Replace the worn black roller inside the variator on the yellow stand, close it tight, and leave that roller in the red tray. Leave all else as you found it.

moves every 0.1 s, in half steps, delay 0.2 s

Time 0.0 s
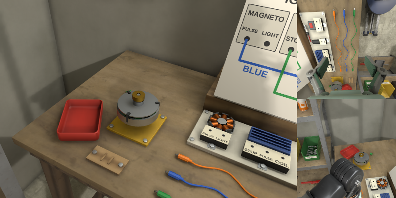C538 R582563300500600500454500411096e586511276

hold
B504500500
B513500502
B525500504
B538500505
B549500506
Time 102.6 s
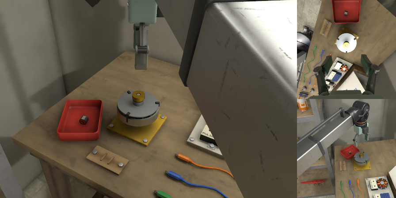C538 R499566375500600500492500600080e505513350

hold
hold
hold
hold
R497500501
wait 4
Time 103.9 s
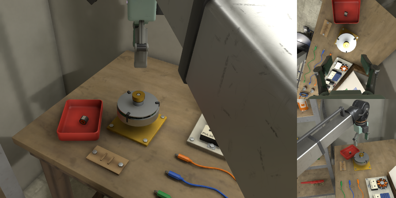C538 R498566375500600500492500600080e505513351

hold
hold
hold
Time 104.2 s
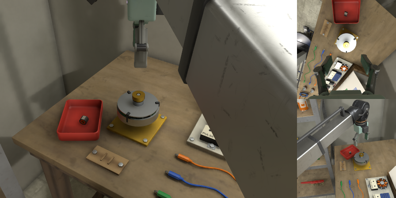C538 R498566375500600500492500600080e505513351

done
